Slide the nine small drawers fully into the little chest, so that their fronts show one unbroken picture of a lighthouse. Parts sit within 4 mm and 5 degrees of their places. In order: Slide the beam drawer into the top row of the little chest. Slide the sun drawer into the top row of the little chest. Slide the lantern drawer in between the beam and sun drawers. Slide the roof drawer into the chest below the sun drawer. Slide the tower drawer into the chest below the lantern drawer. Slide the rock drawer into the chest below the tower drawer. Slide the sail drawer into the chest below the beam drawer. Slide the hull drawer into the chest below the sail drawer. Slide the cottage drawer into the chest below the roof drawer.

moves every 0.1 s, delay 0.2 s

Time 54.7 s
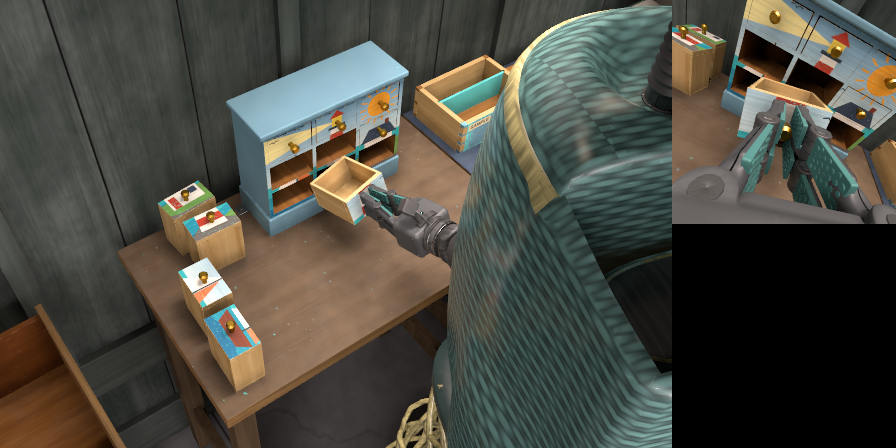C549 R519739469436518575575490566010e644718506

R501500505504504509500
R500500502502502504500
R500500501
hold
hold
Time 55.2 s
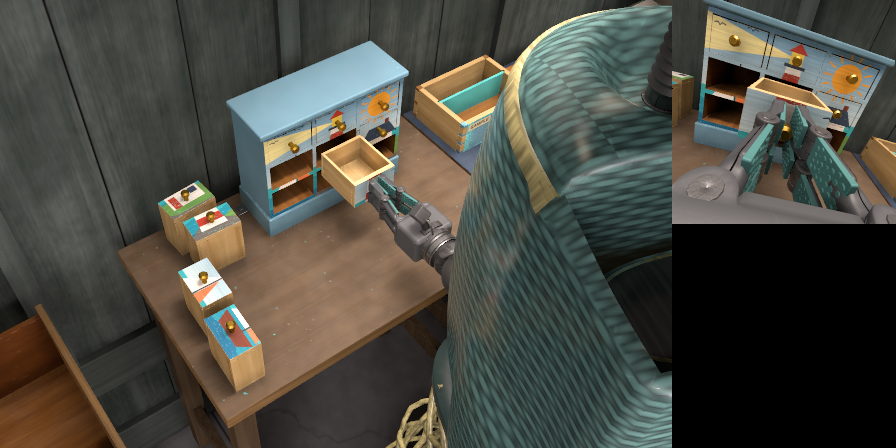C549 R520738472441500581581500559010e644722503

R497499503501501500500
R495498506502501500500
R494499506
R495499506
R495499508
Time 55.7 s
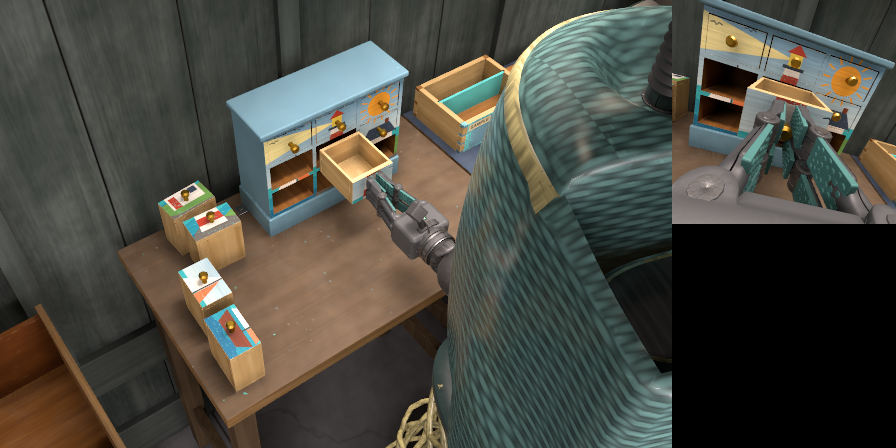C549 R518738474442499582582499558010e643721504

R493499510
R491500512
R490500513e499498502
R490500514
R489500516
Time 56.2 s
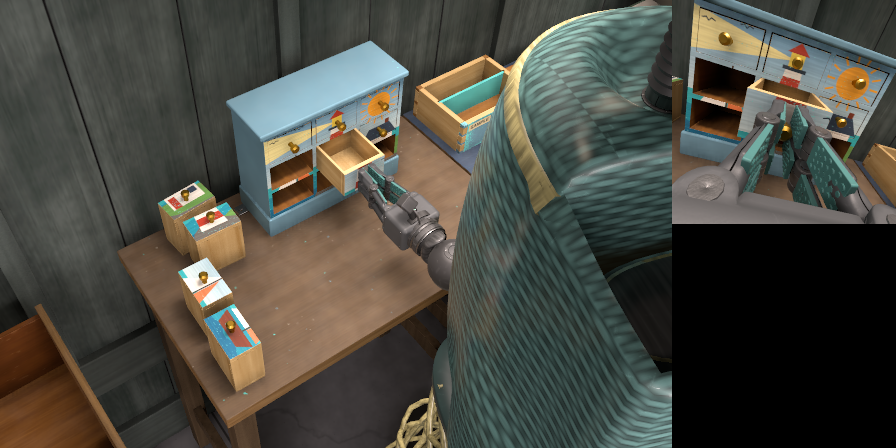C549 R514738480442499582582499558010e642719505

R485499521
R481500525
R481500526
R483499524
R488499516
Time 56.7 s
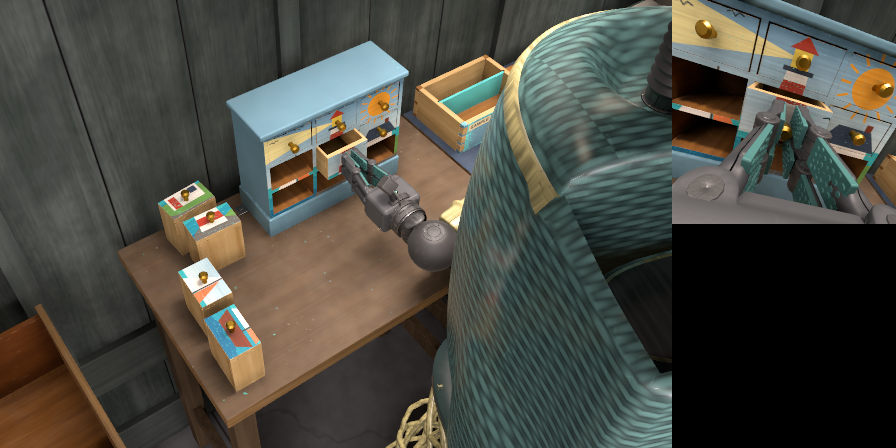C549 R506738492442499582582499558010e639716508

R493500510
R497499505
R499499502
hold
hold
